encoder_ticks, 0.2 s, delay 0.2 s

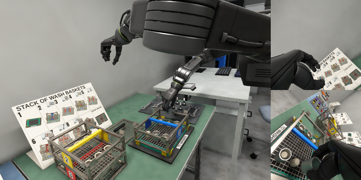R joints 69 32 -99 112 43 -45 16, 429 20 129, 20 -6 -98, 25 97 0, 27, tips 12 18 104, 20 57 106, 5 57 105, -8 34 48, -18 34 43. L joints 114 71 -102 120 53 -59 61, 560 281 429, 37 0 -93, -93 0 -37, 26, tips 13 -20 104, 20 -58 105, 6 -59 105, -9 -34 56, -18 -33 50. Torso joints 859. Base. Camera 97 729 502, 58 -75 -31, -80 -59 -8
2830,2410,917,3326,2539,1538,2232,27,12,18,104,20,57,106,5,57,105,-8,34,48,-18,34,43,3346,2855,884,3414,2652,1378,2740,26,13,-20,104,20,-58,105,6,-59,105,-9,-34,56,-18,-33,50,859,0,0,2048

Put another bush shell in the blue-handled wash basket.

2781,2374,902,3280,2466,1556,2265,12,14,33,101,18,47,103,5,52,104,-8,34,48,-18,34,43,3346,2855,884,3413,2653,1378,2739,26,13,-20,104,20,-58,105,5,-58,105,-9,-34,57,-18,-33,50,859,0,0,2048
